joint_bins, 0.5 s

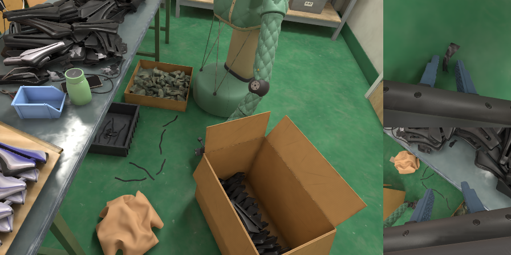R joints 139 49 -114 137 -96 71 -96, 599 -142 1038, 60 5 -80, 8 -100 0, 50. L joints 33 32 -88 40 125 -51 -134, 566 361 19, -20 -54 -81, -94 34 0, 30. Torso joints 459. Camera 1424 1138 1506, -47 -49 -73, -78 61 9

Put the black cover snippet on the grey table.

128 128 128 128 128 128 128 115 127 128 129 128 128 129 127 0 128
